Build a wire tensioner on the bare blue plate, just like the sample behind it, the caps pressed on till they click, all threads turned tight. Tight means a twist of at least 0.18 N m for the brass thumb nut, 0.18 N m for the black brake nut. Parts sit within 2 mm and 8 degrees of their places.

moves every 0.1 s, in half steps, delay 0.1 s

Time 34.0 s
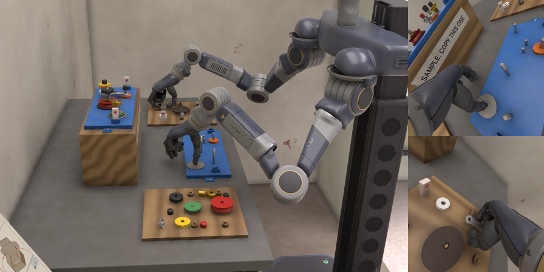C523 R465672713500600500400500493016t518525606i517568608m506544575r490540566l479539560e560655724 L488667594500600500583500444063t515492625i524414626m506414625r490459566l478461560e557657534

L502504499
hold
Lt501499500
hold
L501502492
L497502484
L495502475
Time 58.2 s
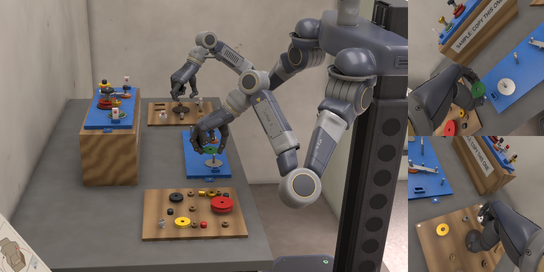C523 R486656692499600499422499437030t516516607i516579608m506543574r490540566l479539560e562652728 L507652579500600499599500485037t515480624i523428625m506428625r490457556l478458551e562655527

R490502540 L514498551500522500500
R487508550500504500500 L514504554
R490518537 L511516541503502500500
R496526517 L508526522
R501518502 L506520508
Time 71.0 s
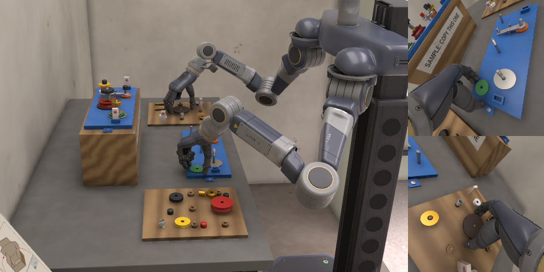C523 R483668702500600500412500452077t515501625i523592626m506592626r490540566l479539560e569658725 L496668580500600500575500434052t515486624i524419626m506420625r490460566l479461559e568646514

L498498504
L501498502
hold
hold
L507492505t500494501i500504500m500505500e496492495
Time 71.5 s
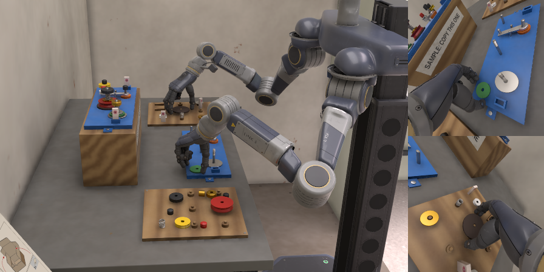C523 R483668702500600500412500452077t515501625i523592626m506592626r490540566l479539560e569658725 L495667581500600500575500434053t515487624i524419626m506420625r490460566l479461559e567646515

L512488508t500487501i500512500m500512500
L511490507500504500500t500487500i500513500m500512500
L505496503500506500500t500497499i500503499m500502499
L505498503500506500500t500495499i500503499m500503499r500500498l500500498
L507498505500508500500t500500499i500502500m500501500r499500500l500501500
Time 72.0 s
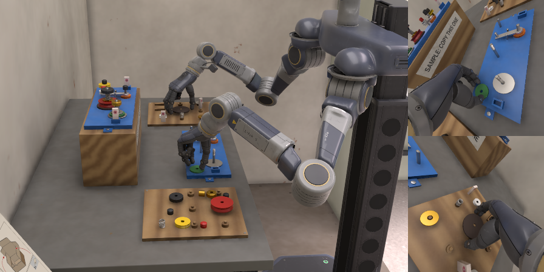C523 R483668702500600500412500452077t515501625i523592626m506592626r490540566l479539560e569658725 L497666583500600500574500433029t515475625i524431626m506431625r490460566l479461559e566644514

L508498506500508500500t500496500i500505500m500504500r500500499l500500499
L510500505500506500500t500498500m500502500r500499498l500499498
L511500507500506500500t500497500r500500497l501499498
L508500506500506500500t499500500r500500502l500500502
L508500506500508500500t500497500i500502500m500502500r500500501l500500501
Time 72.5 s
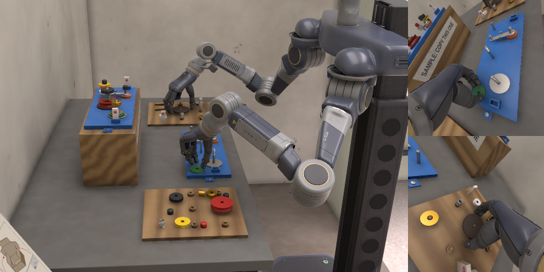C523 R483668702500600500412500452077t515501625i523592626m506592626r490540566l479539560e569658725 L499666585500600500569500428023t515472624i524435625m506433625r490460563l479460557e566644514

L508498506500508500500t500499500i500501500m500501500r500500502l500500502
L510498505500506500500t500497500i500502500m500501500r500500499l501500499
L510498505501506502500t500502500i500499500r500500501l501500501
L510500505501508502500
L508500506500508500500
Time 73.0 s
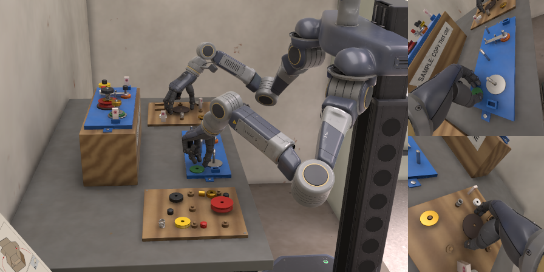C523 R483668702500600500412500452077t515501625i523592626m506592626r490540566l479539560e569658725 L501666586500600500564500423020t515471624i524436625m506435625r490460565l479461559e566645515

L507500505500506500500
L505500503500506500500
L507500505500506500500
L507502505500504500500
L507508502
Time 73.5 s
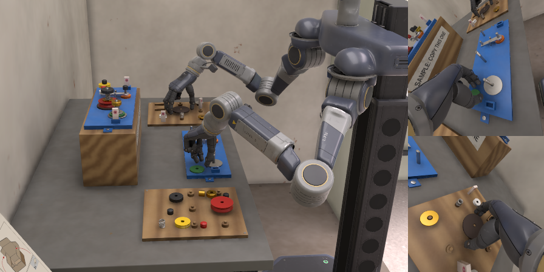C523 R483668702500600500412500452077t515501625i523592626m506592626r490540566l479539560e569658725 L502666588500600500559500419022t515472624i524435625m506435625r490460566l479461560e566645515

L504512502
L503508500
hold
hold
L495500491
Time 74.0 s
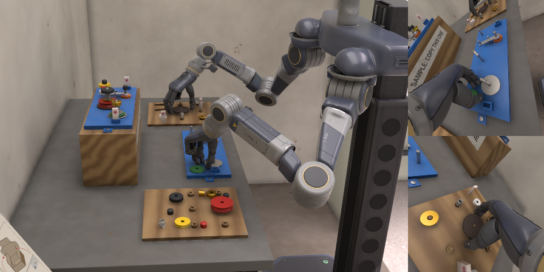C523 R483668702500600500412500452077t515501625i523592626m506592626r490540566l479539560e569658725 L503668588500600500559500419022t515472624i524435625m506435625r490460566l479461560e567646515

L489500483
L486498480
L486500480
L486500480e498490494
L486500480
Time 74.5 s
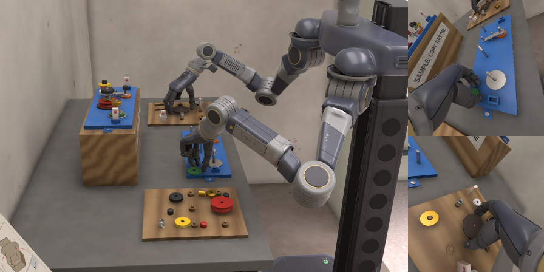C523 R483668702500600500412500452077t515501625i523592626m506592626r490540566l479539560e569658725 L499668584500600500559500419022t515472624i524435625m506435625r490460566l479461560e567646515

L487500482
L489500483
L494500490
hold
Lt499500501
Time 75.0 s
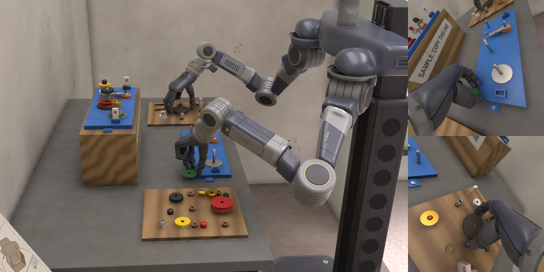C523 R483668702500600500412500452077t515501625i523592626m506592626r490540566l479539560e569658726 L496668580500600500559500419022t515472624i524435625m506435625r490460566l479461560e567644514

hold
Lt499505501i500495500m500495500
L502498499t499516500i500486500m500486500
L502496499t499522499i500484500m500484500
L500488500t500518499
L500482500t500505499
L502486499500494500500t501498500i500499500
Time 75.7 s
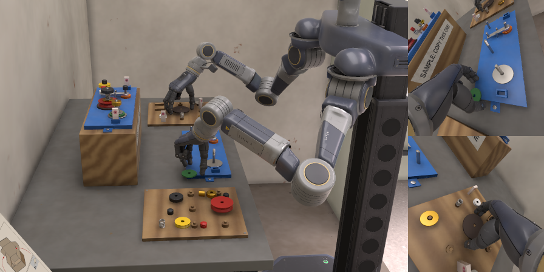C523 R483668702500600500412500452077t515501625i523592626m506592626r490540566l479539560e569658726 L496666580500600500559500419059t515492624i524419625m506418625r490460566l479461560e566644514

L500494497500488500500t500496500
L499496496500486500500
L498498494500486500500
L496498493500486500500
L496498493500486500500
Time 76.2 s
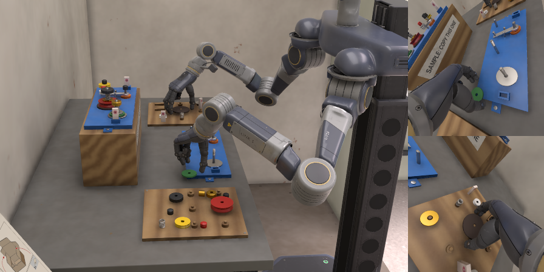C523 R483668702500600500412500452077t515501625i523592626m506592626r490540566l479539560e569658726 L495665579500600500566500425056t515489624i524418625m506418625r490460566l479461560e566643513

L498496494500486500500
L496496493500486500500
L495498494500486500500
L495498494500486500500
L498496494500488500500e500494497
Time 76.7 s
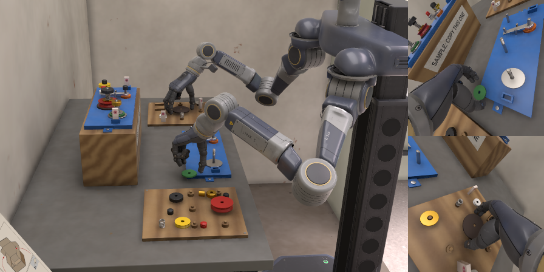C523 R483668702500600500412500452077t515501625i523592626m506592626r490540566l479539560e569658726 L493664577500600500577500436056t515489624i524418625m506418625r490460566l479461560e567643513

L498496494498488501500
L498498494498488501500
L498498494501488502500
hold
L502498499500498500500
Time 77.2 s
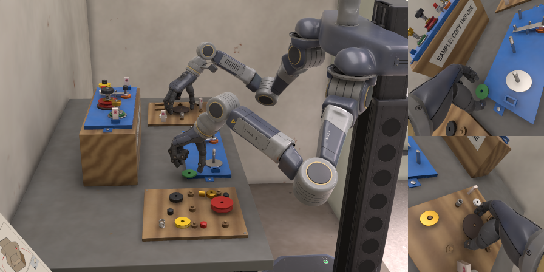C523 R483668702500600500412500452077t515501625i523592626m506592626r490540566l479539560e569658725 L492664576500600500584500445056t515489624i524418625m506418625r490460566l479461560e567643513

hold
hold
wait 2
L500510500500498500500t500497500i500502500m500501500
L500522500t500495500m500502500r500500498l500500498
L502526499500498500500t500497500m500501500r500501500l500501500
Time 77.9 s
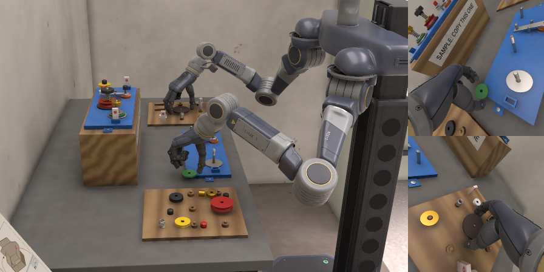C523 R483668702500600500412500452077t515501625i523592626m506592626r490540566l479539560e569658725 L492665576500600500584500446054t515487624i524419625m506418625r490460566l479461559e567643513

L503524500t500501500i500499500r500500501
L503514500i500499500l500500501
hold
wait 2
Lt500495500i500505500m500505500
L500498500
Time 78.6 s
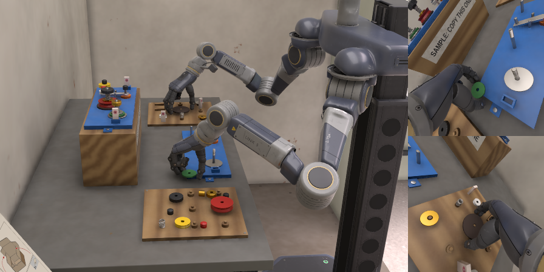C523 R483668702500600500412500452077t515501625i523592626m506592626r490540566l479539560e569658725 L492670576500600500585500447053t515487624i524419625m506419625r490460566l479461560e569646514

Lt500495500i500505500m500505500
L502498499t500496500i500505500m500504500
Lt500497500i500505500m500504500
Lt500497500i500505500m500504500
Lt500499500i500501500m500500501
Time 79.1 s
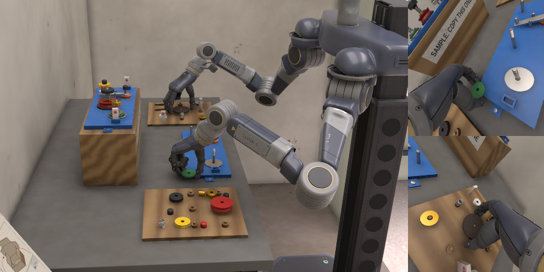C523 R483668702500600500412500452077t515501625i523592626m506592626r490540566l479539560e569658725 L492669576500600500585500447040t515481624i524427625m506426625r490460566l479461560e569646514

Lt501494499i500501499m500501499r500500499l500500499
Lt501489498i499504499m500504498r500500497l500500497
Lt501487498i499506499m500505498l501500497
Lm500505499r500500497
Li499507499m500506499r500500497l501499498
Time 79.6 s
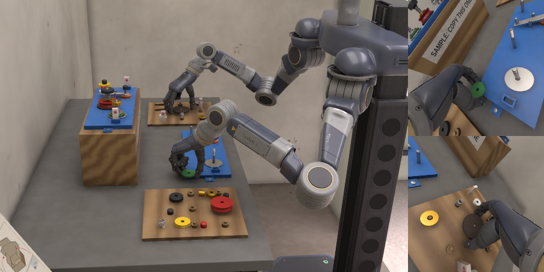C523 R483668702500600500412500452077t515501625i523592626m506592626r490540566l479539560e569658725 L492669576500600500585500447038t515480624i524427625m506427625r490460564l479461557e569646514

L503492500r500500497l501500498
L503482500r500500497l500500498
L508468506t501488498r500500497l500500498e486478493
L517454514
L536446530r500499498l500499498
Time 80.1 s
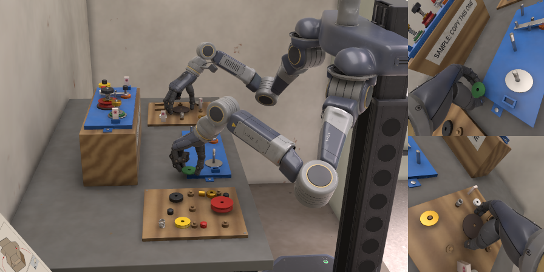C523 R483668702500600500412500452077t515501625i523592626m506592626r490540566l479539560e569658725 L492666576500600500585500447037t515480624i524428625m506427625r490460559l479460554e568644513

L556444550500498500500
L566450559
L565462558500498500500t500488498r499499499l500499499
L552484545500498500500e477486507
L530510527
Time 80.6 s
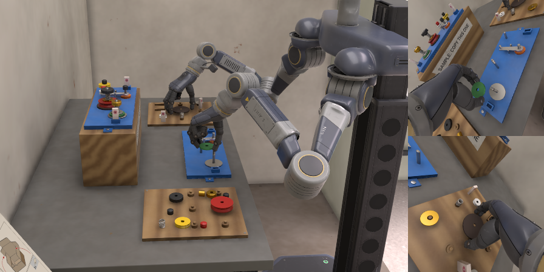C523 R483668702500600500412500452077t515501625i523592626m506592626r490540566l479539560e569658725 L506652589499600500585500448037t515480624i524428625m506427625r490459557l479459552e561638514

L515520511r500499499
L507512502
hold
hold
hold
